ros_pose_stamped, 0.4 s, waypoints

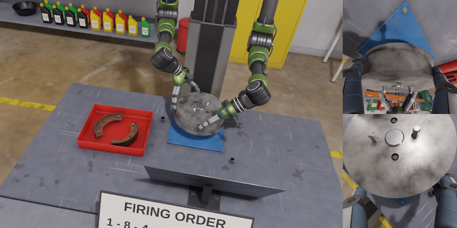R 356 -64 962, 30 38 -87, 73 -68 -4, 126, tips 0 -78 144, 12 82 143, -12 74 146. L 472 61 969, -32 -38 -87, 72 -69 4, 126, tips 0 78 144, 12 -74 146, -12 -84 142. Base. Camera 1408 -45 1821, -74 -6 -67, -15 99 7
right_pose: {position: {x: 0.3558, y: -0.0637, z: 0.9623}, orientation: {x: -0.890, y: -0.379, z: -0.221, w: 0.119}}
right_gripper: {position: 0.1261}
right_thumb: {thumb_x: 0.0000, thumb_y: -0.0779, thumb_z: 0.1442}
right_index: {index_x: 0.0115, index_y: 0.0825, index_z: 0.1428}
right_middle: {middle_x: -0.0115, middle_y: 0.0742, middle_z: 0.1464}
left_pose: {position: {x: 0.4717, y: 0.0608, z: 0.9693}, orientation: {x: 0.891, y: 0.374, z: -0.228, w: 0.119}}
left_gripper: {position: 0.1261}
left_thumb: {thumb_x: 0.0000, thumb_y: 0.0780, thumb_z: 0.1441}
left_index: {index_x: 0.0115, index_y: -0.0741, index_z: 0.1465}
left_middle: {middle_x: -0.0115, middle_y: -0.0840, middle_z: 0.1420}
base: {forward: 0.0000, left: 0.0000, turn_left: 0.000}

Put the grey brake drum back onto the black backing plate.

right_pose: {position: {x: 0.3425, y: -0.0833, z: 0.9789}, orientation: {x: -0.891, y: -0.376, z: -0.228, w: 0.117}}
right_gripper: {position: 0.0755}
right_thumb: {thumb_x: 0.0000, thumb_y: -0.0412, thumb_z: 0.1530}
right_index: {index_x: 0.0115, index_y: 0.0280, index_z: 0.1529}
right_middle: {middle_x: -0.0115, middle_y: 0.0736, middle_z: 0.1460}
left_pose: {position: {x: 0.4850, y: 0.0785, z: 0.9764}, orientation: {x: 0.890, y: 0.373, z: -0.233, w: 0.119}}
left_gripper: {position: 0.0754}
left_thumb: {thumb_x: 0.0000, thumb_y: 0.0423, thumb_z: 0.1528}
left_index: {index_x: 0.0115, index_y: -0.0742, index_z: 0.1463}
left_middle: {middle_x: -0.0115, middle_y: -0.0283, middle_z: 0.1523}
